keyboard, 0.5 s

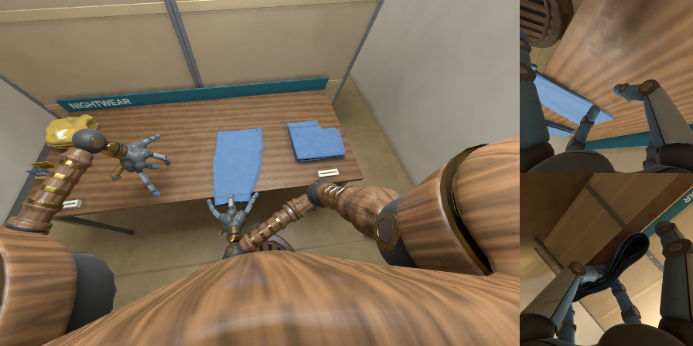R -139 851 285, -15 35 92, -6 -94 35, 2, tips 0 -10 177, 117 0 176, 0 11 177, -126 0 173. L -471 722 406, 28 94 21, -95 31 -11, 44, tips 0 32 179, 146 0 157, 0 -32 179, -146 0 158. Base. Camera 870, 0 89 45, 100 0 0

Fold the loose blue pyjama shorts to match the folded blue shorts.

R> r14 w3 k8 l1 x2 ring 1 0 1
